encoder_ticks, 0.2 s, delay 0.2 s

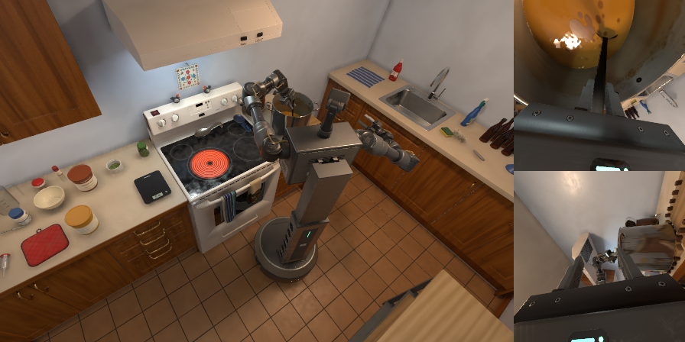R joints -38 61 21 94 15 59 -21, 418 -534 1173, 70 64 32, 28 16 -95, 60. L joints 103 10 -95 76 -58 25 21, 588 -54 1206, -1 -54 -84, 56 -70 44, 21. Torso joints 865. Base. Camera -791 603 2302, 60 -20 -78, -22 -97 7
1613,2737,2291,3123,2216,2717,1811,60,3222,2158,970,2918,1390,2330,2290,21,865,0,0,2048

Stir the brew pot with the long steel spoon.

1614,2737,2291,3122,2216,2718,1811,60,3301,2165,913,2948,1295,2347,2333,0,866,0,0,2048
